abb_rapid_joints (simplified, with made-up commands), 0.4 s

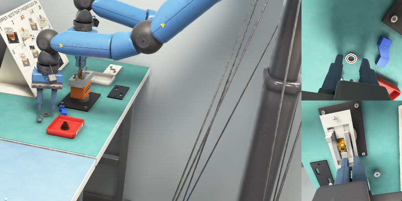R joints -21 30 75 0 -105 -68, 572 -25 996, 0 0 -100, 100 -1 0, 8. L joints -5 34 50 0 -84 -65, 621 164 894, 0 0 -100, -94 -34 0, 32. Torso joints 805. Base. Camera 120 1462 1541, 11 -91 -39, -98 -17 12
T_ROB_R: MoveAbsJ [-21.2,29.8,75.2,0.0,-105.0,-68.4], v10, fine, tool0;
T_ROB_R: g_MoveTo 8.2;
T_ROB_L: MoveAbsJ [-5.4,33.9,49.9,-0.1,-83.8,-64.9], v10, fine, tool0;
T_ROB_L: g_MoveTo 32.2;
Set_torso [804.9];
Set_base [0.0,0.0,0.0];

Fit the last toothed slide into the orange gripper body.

T_ROB_R: MoveAbsJ [-21.2,29.7,75.4,0.0,-105.1,-68.4], v10, fine, tool0;
T_ROB_R: g_MoveTo 0.0;
T_ROB_L: MoveAbsJ [-5.4,33.9,49.8,-0.1,-83.6,-64.7], v10, fine, tool0;
Set_base [0.1,0.0,0.0];
